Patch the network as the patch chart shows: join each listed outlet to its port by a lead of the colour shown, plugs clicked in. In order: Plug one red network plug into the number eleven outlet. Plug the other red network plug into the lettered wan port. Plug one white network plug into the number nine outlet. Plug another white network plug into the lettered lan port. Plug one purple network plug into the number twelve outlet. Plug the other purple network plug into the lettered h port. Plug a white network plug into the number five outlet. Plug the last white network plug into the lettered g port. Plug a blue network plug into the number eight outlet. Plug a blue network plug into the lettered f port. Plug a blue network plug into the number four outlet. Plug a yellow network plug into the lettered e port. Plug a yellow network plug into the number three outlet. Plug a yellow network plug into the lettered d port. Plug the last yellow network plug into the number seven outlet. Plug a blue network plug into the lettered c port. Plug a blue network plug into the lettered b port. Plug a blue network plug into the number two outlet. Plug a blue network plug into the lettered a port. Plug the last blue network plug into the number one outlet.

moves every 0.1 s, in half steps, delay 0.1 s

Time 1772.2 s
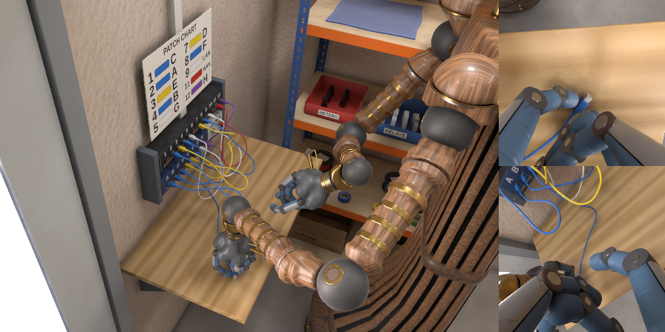C541 R534753499430567523561574471000t500518651i527500679m500476610r473500679e604746577 L502807470500600498531498405000t500467616i520501679m499508648r480500679e561704391

Rt500503497 L502504500500500500500t500499505e513524507
Rt500503498 Lt500499506e508516505
Lr499499500
Rt500503498
Rt500503498 Lt500499503r498500499
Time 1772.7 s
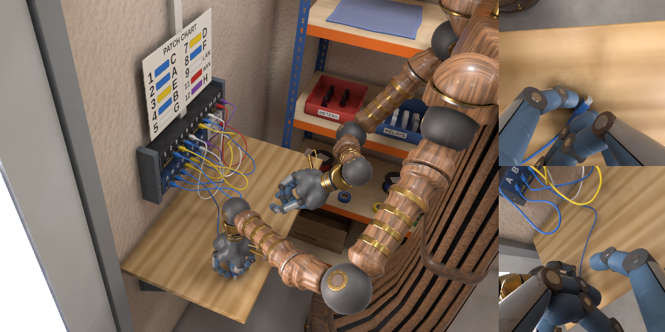C541 R534753499430567523561574471000t500518652i527500679m500475610r473500679e604746577 L502808470500600498531498405000t500467616i520501679m499508649r481500679e564709392

Li497499500r505500500
Rt500505494 Li492499499r508500499
Rt500505493
Lt500499504r508500499
Lt500499506r508501499
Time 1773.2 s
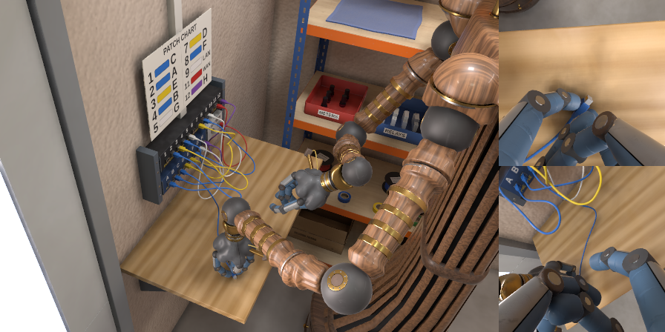C541 R534753499430567523561574471000t500517652i527500679m500476610r473500679e604746577 L502808470500600498531498405000t500467616i516500679m499508648r485500679e564709392

hold
Lr508501499
Rt500503497 Lr509501497
Rt500503498 Lt500499504r510501496
Lt500499503r510501494
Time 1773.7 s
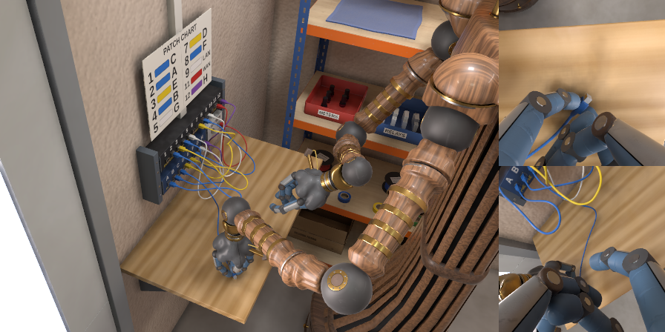C541 R534753499430567523561574471000t500518651i527500679m500476610r473500679e604746577 L502808470500600498531498405000t500467617i516500680m499508649r489500681e564709392

Rt500503498 Lr505501496
Rt500503498
hold
Rt500505495
Rt500505494
L504498502
L504496502
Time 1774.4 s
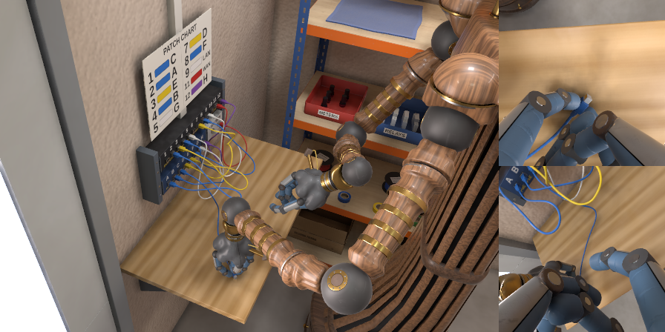C541 R534753499430567523561574471000t500518652i527500679m500476610r473500679e604746577 L502808470500600498531498405000t500467616i516500680m499508648r489500680e564709392

L504494502r501500499
L504492500r502499498
Rt500503497 L502492500r504499497
Rt500503498 L502492502t500499504r506499496
Lr508500496
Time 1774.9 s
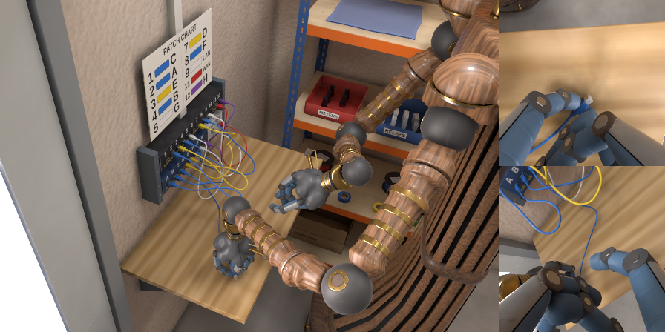C541 R534753499430567523561574471000t500518652i527500679m500476610r473500679e604746577 L502807470500600498531498405000t500467616i516500680m499508648r488499679e564709392

Rt500503498 Lt500499505r510501496
hold
Rt500505494
hold
hold
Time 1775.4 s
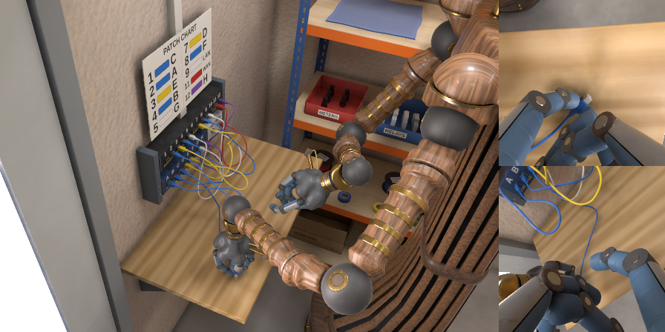C541 R534753499430567523561574471000t500518652i527500679m500476610r473500679e604746577 L502806470500600498531498405000t500467616i518500680m499508648r491500679e564709392

L502492500500504500500
L500486498500508500500
Rt500504497 L498478496500514500500
Rt500503497 L496468496500520500500
Rt500503497 L493460495500524500500
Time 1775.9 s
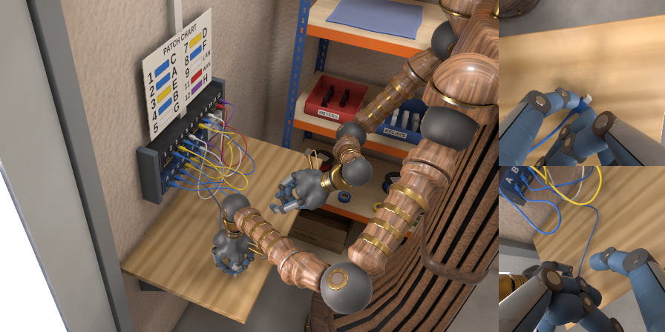C541 R534753499430567523561574471000t500518652i527500679m500476610r473500679e604746577 L502803469500600498523498403000t500467616i518500681m499508648r491500679e563706391

Rt500503498 L491456493498528498500
L489454493498532498500
L488454495500534500500
Rt500505494 L486454495502534500500
Rt500505493 L486456497500534500500
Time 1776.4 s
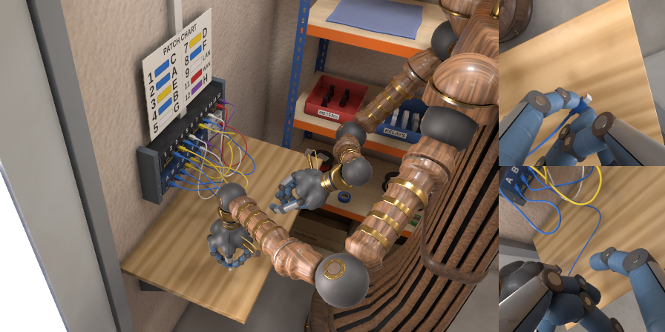C541 R534753499430567523561574471000t500517654i527500679m500476610r473500679e604746577 L498791468500600498494498400000t500467616i518500681m499508648r491500679e558696388

L486460497500536500500
L484462499500536500500
L482460500500536500500
L482460500500536500500
Rt500503497 L482460498500536500500
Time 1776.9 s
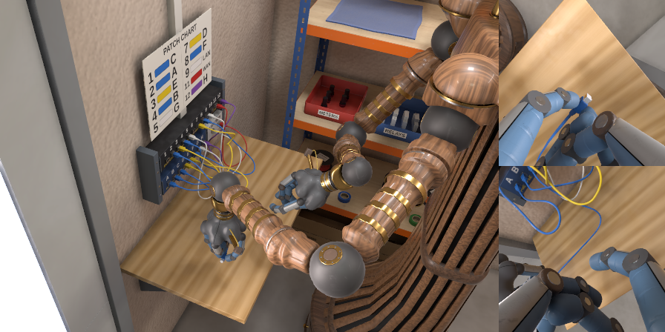C541 R534753499430567523561574471000t500518651i527500679m500476610r473500679e604746577 L493780467499600498460498408000t500467616i518500681m499508648r491500679e554685387

L482460500500536500500
Rt500503498 L482462500500536500500
Rt500503498 L482464502500536500500
Rt500503498 L482464504500536500500
Rt500503499 L482466506500536500500
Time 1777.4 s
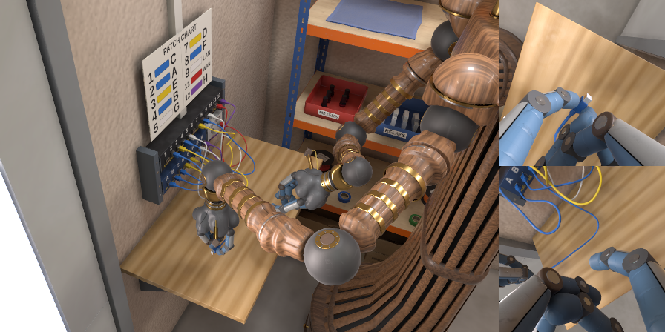C541 R534753499430567523561574471000t500517653i527500679m500475610r473500679e604746577 L487770466499600498430498428000t500467616i518500681m499508648r491500679e550675387

Rt500504498 L482468506500536500500
Rt500505494 L483468508500536500500
L483468508500536502500
L485468509500536500500
Rt500504495 L485468507500536500500
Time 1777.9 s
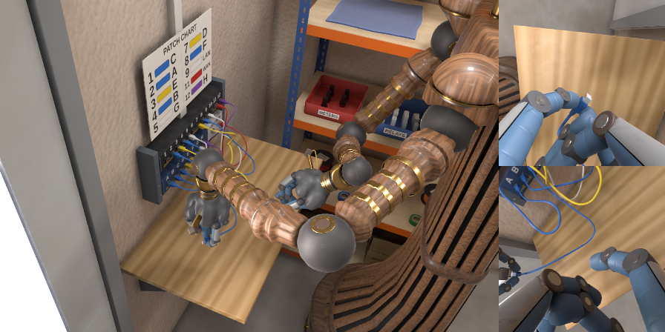C541 R534753499430567523561574471000t500518652i527500679m500476610r473500679e604746577 L481762468498600499410498457000t500467616i518500681m499508648r491500679e546667389

L483468508500536500500
L485472507500532500500
Rt500503497 L489474507500526502500
L492480505500520502500
Rt500503498 L496488502500514500500
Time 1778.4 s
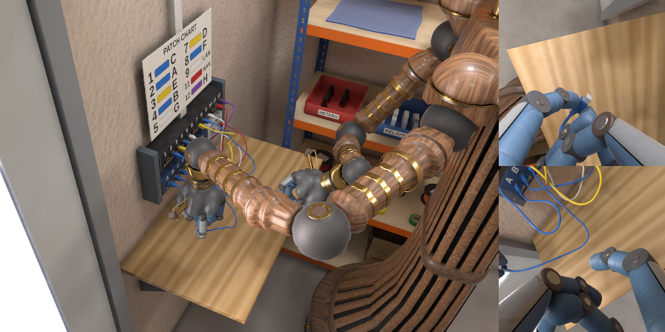C541 R534753499430567523561574471000t500518651i527500679m500476610r473500679e604746577 L477755470498600499401498484000t500467616i518500681m499508648r491500679e543661391

Rt500503498 L498492502500508500500
Rt500503498
hold
Rt500505494
hold
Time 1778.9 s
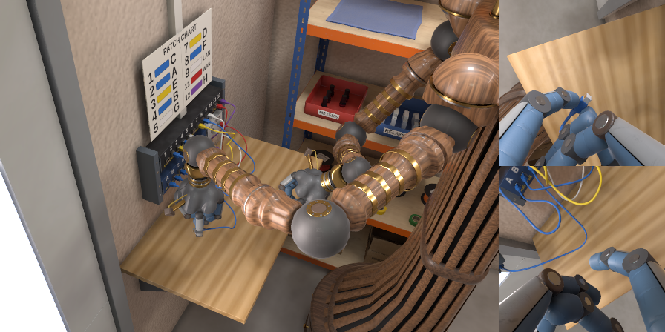C541 R534753499430567523561574471000t500517653i527500679m500476610r473500679e604746577 L476753470498600500400498491000t500467616i518500681m499508648r491500679e543660392

R500500500502498502500
R494502497506494501500
R487506493510488501500
R481508492514482501500
R475512490518476500500t500503497
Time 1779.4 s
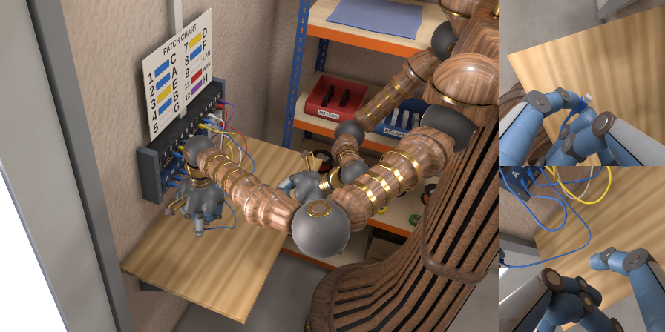C541 R532754498428566522562575478000t500518651i527500679m500476610r473500679e603745577 L476753470498600500400498491000t500467616i518500681m499508648r491500679e543660392

R471514487520474502500t500503498
R469514485522472502500
R469514485524470502500t500503498
R469514485522470502500t500503498
R469514485522472502500
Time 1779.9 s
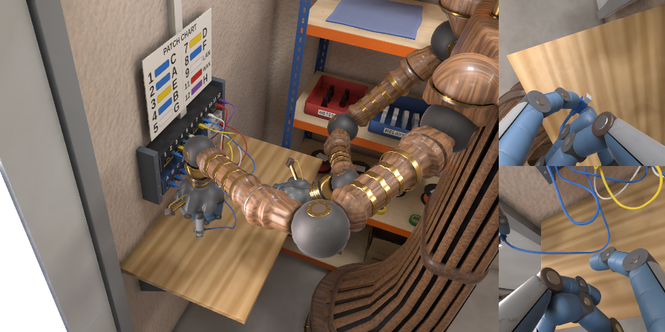C541 R522758493422560516562577514000t500517654i527500679m500476610r473500679e596740581 L476753470498600500400498491000t500467616i518500681m499508648r491500679e543660392

R469514485524472502500t500505494
R467512485524472502500t500505493
R469514485522472502500
R469516485522474504500t500504495
R469514489520476504500
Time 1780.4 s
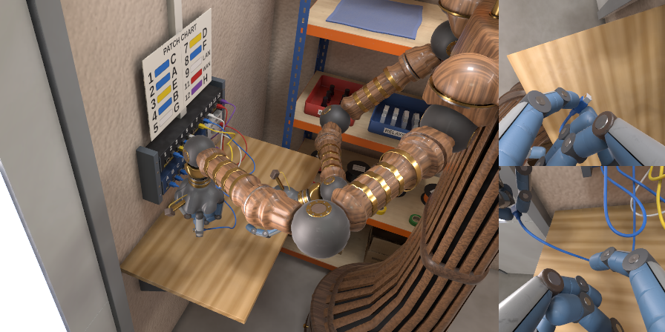C541 R513762488418556510554572544000t500518651i527500679m500476610r473500679e589734584 L476753470498600500400498491000t500467616i518500681m499508648r491500679e543660392

R469514491516480503500
R469516495510486501500
R472516496506490501500t500503497
R472516500t500503498
R474516502
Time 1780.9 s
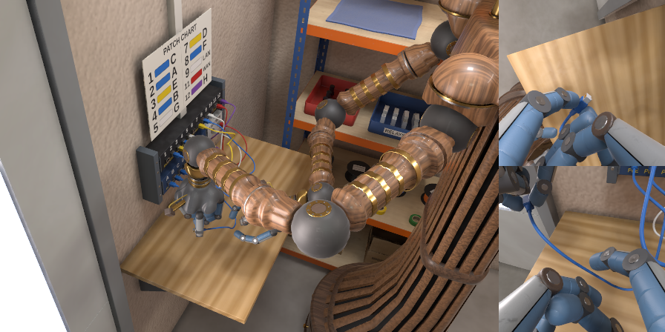C541 R503767485415553504544566562000t500518651i527500679m500476610r473500679e584729585 L476753470498600500400498491000t500467616i518500681m499508648r491500679e543660392

R476514502t500503498
R480512504500500500500t500503498
R486508503
R490504501t500505494
R496502500
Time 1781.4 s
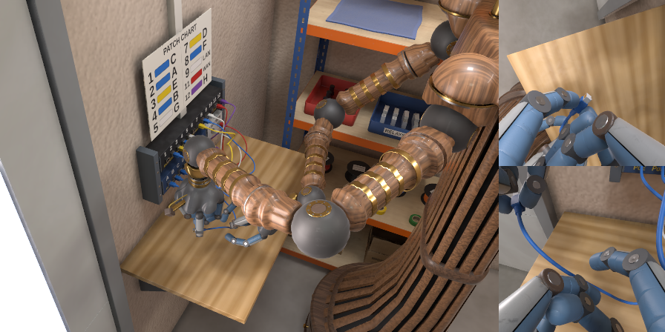C541 R496771486415553504544565562000t500517654i527500679m500476610r473500679e583728584 L476753470498600500400498491000t500467616i518500681m499508648r491500679e543660392

hold
hold
hold
Ri493500500r507500500
Rt500503497i492500500r508500500
Ri492500500r508500500
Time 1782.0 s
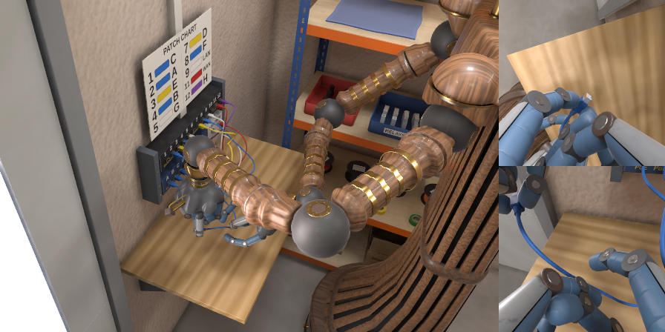C541 R496772486415553504543565562000t500518651i525500679m500476610r475500679e582728583 L476753470498600500400498491000t500467616i518500681m499508648r491500679e543660392

Rt500503498i492500500r508500500
Rt500503498i492500499r508500499
Rt500504497i492500499r508500499
Rt500505494i491500498r509500498
Rt500505493
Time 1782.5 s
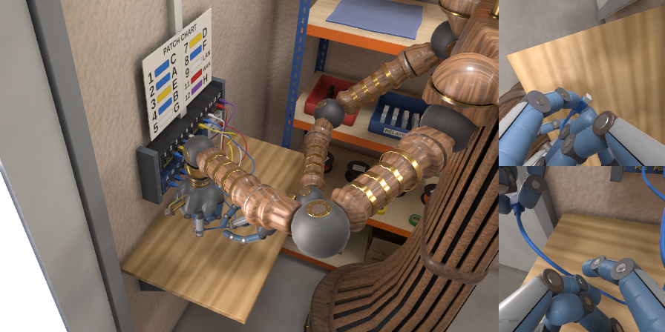C541 R496772486415553504543565562000t500517653i514500679m500476610r486500679e582728583 L476753470498600500400498491000t500467616i518500681m499508648r491500679e543660392

hold
hold
Rt500495507
hold
Rt500495506
Rt500498503
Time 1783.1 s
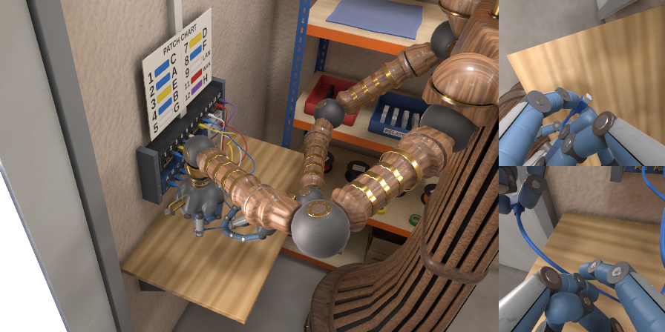C541 R496772486415553504543565562000t500513657i509500678m500475611r491500678e582728583 L476753470498600500400498491000t500467616i518500681m499508648r491500679e543660392

Rt500499502
Rt500500502
Rt500500502
Rt500500502
hold
Rt500502498
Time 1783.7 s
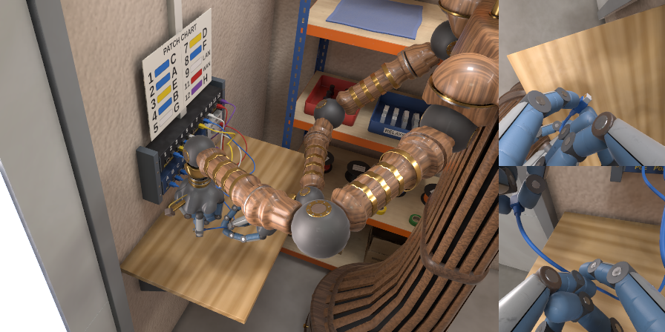C541 R496772486415553504543565562000t500511661i509500678m500475612r491500678e582728583 L476753470498600500400498491000t500467616i518500681m499508648r491500679e543660392

Rt500502496
hold
hold
R504494502498500496500
R504490502495502492500
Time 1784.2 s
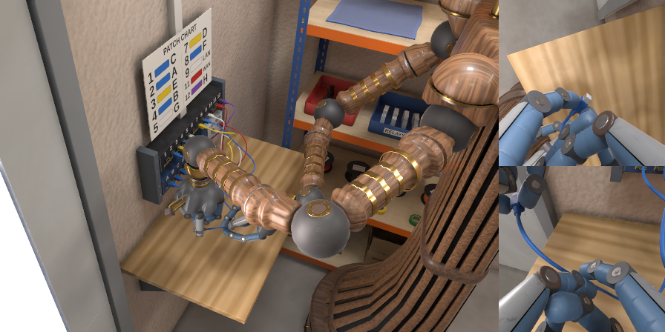C541 R496772485415553504544565562000t500511659i509500678m500475612r491500678e582728583 L476753470498600500400498491000t500467616i518500681m499508648r491500679e543660392

R504486500491506489500
R506482497489508485500t500501500
R506476497486508481500
R508474497484510479500
R506476499486510479500t500501500
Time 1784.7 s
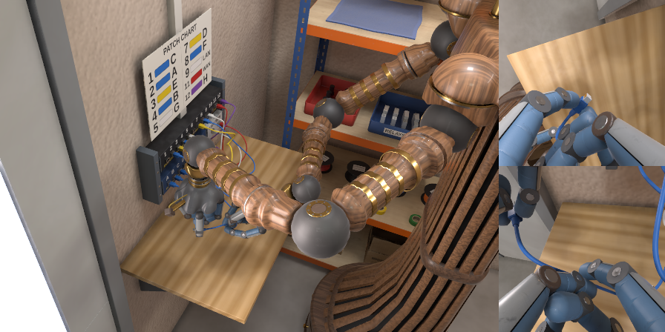C541 R497768485424565503557564552000t500511659i509500678m500475612r491500678e582727583 L476753470498600500400498491000t500467616i518500681m499508648r491500679e543660392

R504480500488508483500t500500501
R504484502491506487500t500500502
R504488500493502491500t500499502
hold
Rt500502498
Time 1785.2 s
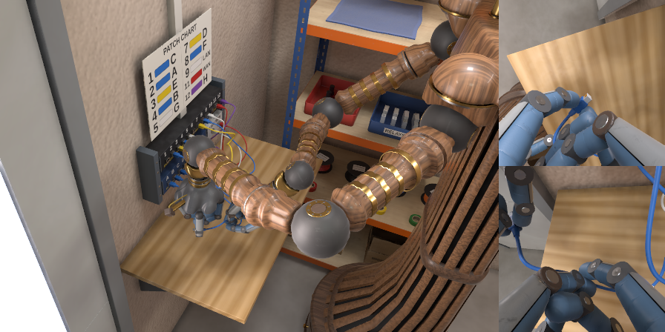C541 R498764484433575500567560543000t500510662i509500678m500475612r491500678e580725581 L476753470498600500400498491000t500467616i518500681m499508648r491500679e543660392

Rt500502497
R504498502
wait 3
Li508499500r492500501
hold
Rt500501500 Li508499500
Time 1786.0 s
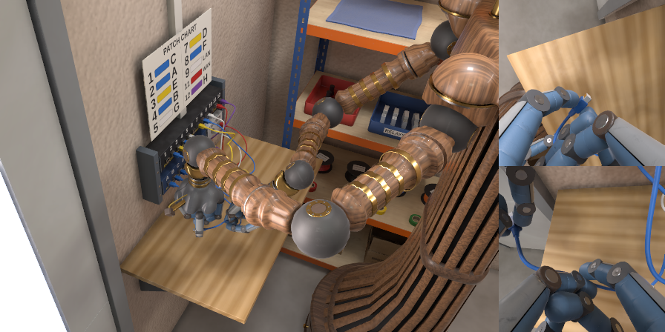C541 R498764484433575500567560543000t500511659i509500678m500475612r491500678e580725582 L476753470498600500400498491000t500467616i521500680m499508648r489500679e543660392

Lt500499506i503500499r492500501
Rt500500501 Lt500499503i499500498r492500500
Rt500500501 Li497501499r493500500
Rt500500502 Lr497500499
Rt500499502 Lt500499504
